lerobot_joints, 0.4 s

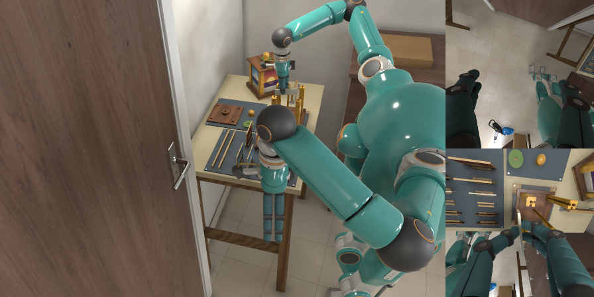R joints 62 108 -49 122 -77 87 -51, 331 -430 208, -7 -10 -99, -10 -99 10, 0, tips 0 -7 145, 12 8 147, -12 9 146. L joints 110 90 -61 98 -65 115 -49, 398 351 417, 0 -1 -100, 0 -100 1, 126, tips 0 75 145, 12 -74 147, -12 -74 147. Torso joints 466. Base. Camera 430 937 1111, 9 -74 -66, -100 -7 -5
{"right_j1.pos": 62.3, "right_j2.pos": 108.5, "right_j3.pos": -49.4, "right_j4.pos": 121.6, "right_j5.pos": -77.4, "right_j6.pos": 87.3, "right_j7.pos": -50.8, "right_grip.pos": 0, "right_thumb_x.pos": 0.0, "right_thumb_y.pos": -7.4, "right_thumb_z.pos": 145.5, "right_index_x.pos": 11.5, "right_index_y.pos": 8.1, "right_index_z.pos": 147.1, "right_middle_x.pos": -11.5, "right_middle_y.pos": 9.0, "right_middle_z.pos": 146.1, "left_j1.pos": 110.2, "left_j2.pos": 89.9, "left_j3.pos": -61.2, "left_j4.pos": 98.4, "left_j5.pos": -65.1, "left_j6.pos": 115.1, "left_j7.pos": -48.9, "left_grip.pos": 100, "left_thumb_x.pos": 0.0, "left_thumb_y.pos": 75.1, "left_thumb_z.pos": 145.4, "left_index_x.pos": 11.5, "left_index_y.pos": -74.0, "left_index_z.pos": 146.6, "left_middle_x.pos": -11.5, "left_middle_y.pos": -74.0, "left_middle_z.pos": 146.6, "t1.pos": 465.7, "forward.pos": 0.0, "left.pos": 0.0, "turn_left.pos": 0.0}

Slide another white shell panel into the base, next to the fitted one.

{"right_j1.pos": 58.4, "right_j2.pos": 110.0, "right_j3.pos": -52.2, "right_j4.pos": 119.5, "right_j5.pos": -79.3, "right_j6.pos": 83.0, "right_j7.pos": -47.4, "right_grip.pos": 0, "right_thumb_x.pos": 0.0, "right_thumb_y.pos": 6.0, "right_thumb_z.pos": 139.1, "right_index_x.pos": 11.5, "right_index_y.pos": -3.3, "right_index_z.pos": 142.5, "right_middle_x.pos": -11.5, "right_middle_y.pos": 0.2, "right_middle_z.pos": 142.3, "left_j1.pos": 110.2, "left_j2.pos": 90.0, "left_j3.pos": -61.1, "left_j4.pos": 98.4, "left_j5.pos": -65.1, "left_j6.pos": 115.1, "left_j7.pos": -48.9, "left_grip.pos": 100, "left_thumb_x.pos": 0.0, "left_thumb_y.pos": 75.1, "left_thumb_z.pos": 145.4, "left_index_x.pos": 11.5, "left_index_y.pos": -74.0, "left_index_z.pos": 146.6, "left_middle_x.pos": -11.5, "left_middle_y.pos": -74.0, "left_middle_z.pos": 146.6, "t1.pos": 465.6, "forward.pos": -0.1, "left.pos": 0.1, "turn_left.pos": 0.0}
